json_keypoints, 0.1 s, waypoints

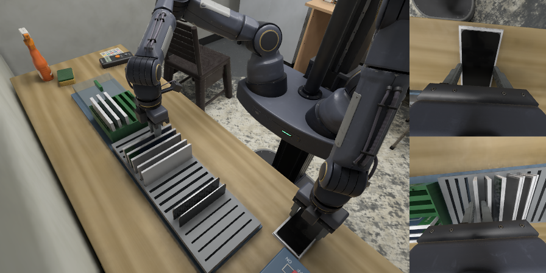R 545 -187 893, 0 0 -100, 1 100 0, 16. L 383 288 820, 0 0 -100, 1 100 0, 72. Base. Camera 777 316 1449, -45 -52 -73, -77 64 2
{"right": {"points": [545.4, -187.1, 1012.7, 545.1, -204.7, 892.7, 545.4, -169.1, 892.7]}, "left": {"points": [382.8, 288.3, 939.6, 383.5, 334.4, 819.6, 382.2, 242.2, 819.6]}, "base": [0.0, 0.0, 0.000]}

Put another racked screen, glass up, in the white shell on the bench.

{"right": {"points": [545.6, -187.0, 1013.3, 545.4, -196.9, 893.3, 545.6, -176.9, 893.3]}, "left": {"points": [382.6, 287.9, 939.8, 383.1, 337.9, 820.0, 382.5, 238.7, 819.7]}, "base": [0.1, 0.0, 0.000]}
